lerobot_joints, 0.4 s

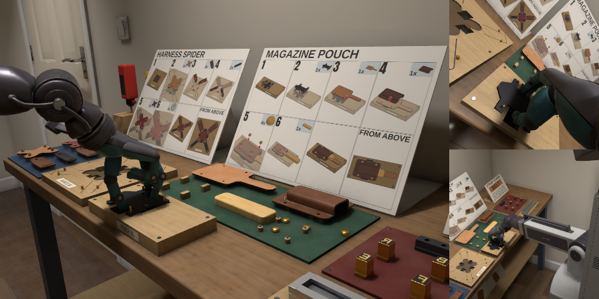R joints 11 78 21 10 -42 -26, 641 -80 27, 1 -10 -100, 99 14 0, 39, tips 15 17 122, 23 72 123, 6 71 123, -8 29 64, -17 31 57. Torso joints 638. Base. Camera 385 -740 306, 54 80 -28, 82 -57 -6
{"j1.pos": 10.6, "j2.pos": 77.9, "j3.pos": 21.1, "j4.pos": 9.9, "j5.pos": -41.8, "j6.pos": -25.7, "grip.pos": 42, "thumb_x.pos": 15.2, "thumb_y.pos": 17.3, "thumb_z.pos": 121.7, "index_x.pos": 23.4, "index_y.pos": 71.7, "index_z.pos": 122.8, "middle_x.pos": 5.9, "middle_y.pos": 71.5, "middle_z.pos": 122.8, "ring_x.pos": -7.5, "ring_y.pos": 28.6, "ring_z.pos": 64.3, "little_x.pos": -16.8, "little_y.pos": 31.1, "little_z.pos": 56.6, "t1.pos": 637.9, "forward.pos": 0.0, "left.pos": 0.0, "turn_left.pos": 0.0}

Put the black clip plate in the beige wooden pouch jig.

{"j1.pos": 10.7, "j2.pos": 77.4, "j3.pos": 22.6, "j4.pos": 10.1, "j5.pos": -41.2, "j6.pos": -25.9, "grip.pos": 27, "thumb_x.pos": 16.0, "thumb_y.pos": 31.2, "thumb_z.pos": 118.8, "index_x.pos": 22.7, "index_y.pos": 64.5, "index_z.pos": 121.7, "middle_x.pos": 6.5, "middle_y.pos": 64.2, "middle_z.pos": 120.8, "ring_x.pos": -7.7, "ring_y.pos": 29.0, "ring_z.pos": 63.1, "little_x.pos": -16.2, "little_y.pos": 30.9, "little_z.pos": 57.9, "t1.pos": 638.0, "forward.pos": 0.0, "left.pos": 0.0, "turn_left.pos": 0.0}
